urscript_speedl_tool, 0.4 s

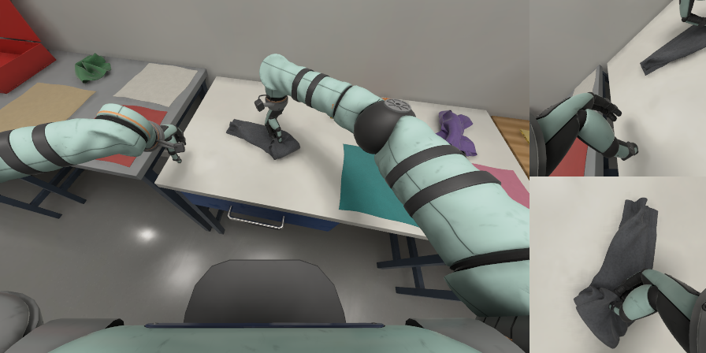R 49 454 398, 39 71 -58, -40 70 59, 0, tips 12 38 102, 18 49 105, 3 48 104. L -242 403 315, 0 100 0, 10 0 -100, 50, tips 13 -8 104, 18 -71 105, 4 -71 105. Base. Head 0 50. Camera 1306, 0 87 50, 100 0 0

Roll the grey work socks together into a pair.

speedl(in_tool([0.001, -0.003, -0.002, 0.00, 0.00, 0.00]), a=5) # right
rq_move(226) # right
set_thumb([-0.013, -0.098, 0.054]) # right
set_index([0.004, 0.064, 0.035]) # right
set_middle([-0.002, 0.036, 0.018]) # right
speedl(in_tool([0.000, 0.000, 0.000, 0.00, 0.00, 0.00]), a=5) # left
rq_move(96) # left
set_thumb([0.000, 0.000, 0.000]) # left
set_index([0.000, 0.000, 0.000]) # left
set_middle([0.000, 0.000, 0.000]) # left
set_base([0.000, 0.000, 0.000])
set_head([0.00, 0.00])
